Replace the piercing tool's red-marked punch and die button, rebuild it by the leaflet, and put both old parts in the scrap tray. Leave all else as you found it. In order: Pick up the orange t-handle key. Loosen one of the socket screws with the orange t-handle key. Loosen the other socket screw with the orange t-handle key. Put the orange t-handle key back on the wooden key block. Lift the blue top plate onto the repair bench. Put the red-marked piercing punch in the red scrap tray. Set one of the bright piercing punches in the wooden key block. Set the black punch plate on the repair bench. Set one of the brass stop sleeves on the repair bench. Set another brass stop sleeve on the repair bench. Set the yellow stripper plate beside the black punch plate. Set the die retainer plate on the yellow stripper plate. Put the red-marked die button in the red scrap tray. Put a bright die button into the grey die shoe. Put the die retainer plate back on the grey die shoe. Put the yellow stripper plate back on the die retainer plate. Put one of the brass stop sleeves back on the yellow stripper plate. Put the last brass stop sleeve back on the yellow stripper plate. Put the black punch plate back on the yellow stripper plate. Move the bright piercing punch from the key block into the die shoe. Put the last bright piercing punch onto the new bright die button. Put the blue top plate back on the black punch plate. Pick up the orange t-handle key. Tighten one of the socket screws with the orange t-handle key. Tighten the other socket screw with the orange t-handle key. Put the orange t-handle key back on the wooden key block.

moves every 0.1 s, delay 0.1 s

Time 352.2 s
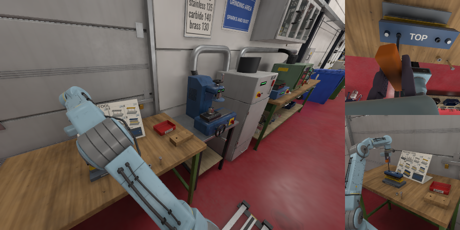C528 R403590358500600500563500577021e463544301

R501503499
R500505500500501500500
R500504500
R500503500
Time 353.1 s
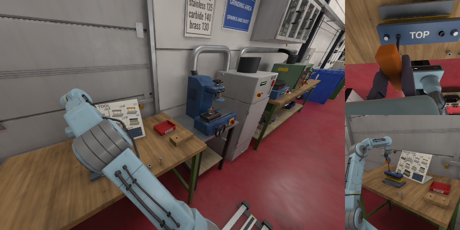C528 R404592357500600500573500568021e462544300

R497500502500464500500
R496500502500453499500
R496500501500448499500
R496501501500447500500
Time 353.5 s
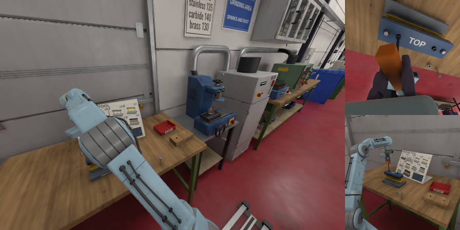C528 R403592358500600500530500595021e463544303

R496501500500447500500
R495501499500448499500
R496501498500448499500
R497501497500448499500
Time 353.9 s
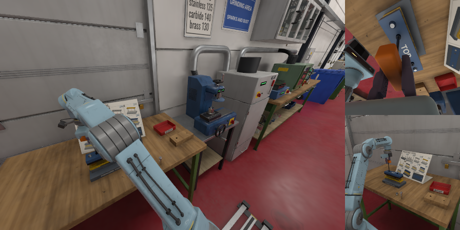C528 R401592358499600500461500592021e465545307

R497501496500447499500
R498501496500447499500
R499501496500448499500
R500501495500447499500
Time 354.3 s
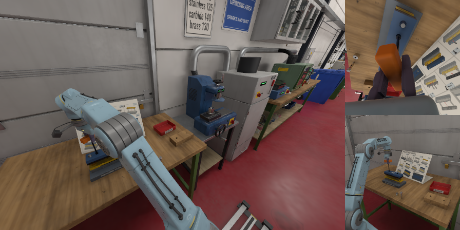C528 R399592356500600500404500527021e467544310

R501501495501447499500
R502501496500447499500
R503501496500447499500
R504501497500447499500
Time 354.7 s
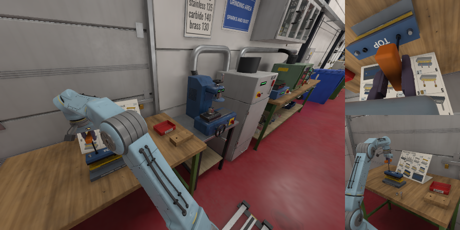C528 R399591355500600500409500459021e469543312

R504501498500447499500
R505501499500447499500
R505501499501448500500
R505501500501447500500
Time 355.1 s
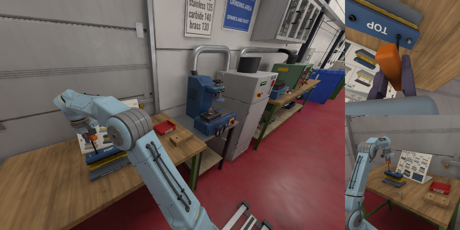C528 R401591353500600499476499403021e473542315

R505501501501447499500e509500510
R504501503501448499500e508501511
R504501503500449499500
R503501504500452499500
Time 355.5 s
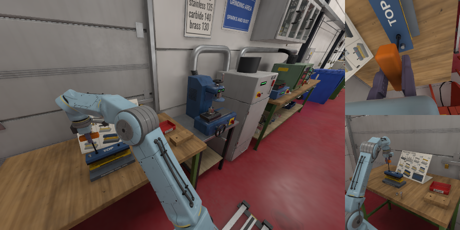C528 R403591353500600500553500415021e477542318

R503501504500454500500
R502501504500463500500
R501501503501475500500
R500501501501490500500
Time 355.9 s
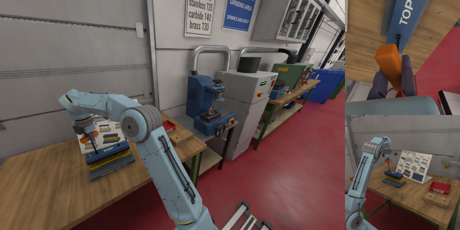C528 R404591355500600500594500467021e479542322

R500500501500502500500
R500497500500506500500
R500493500500507500500
R500493499501515500500
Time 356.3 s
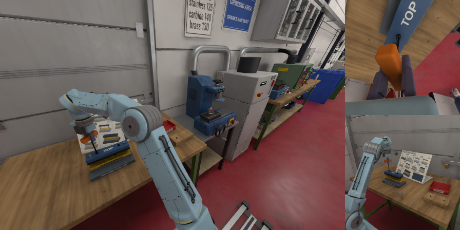C528 R404591355500600499596500473021e479542322

R499497498500527500500
R497499496500539500500
R497500497500547500500
R497500497500550500500
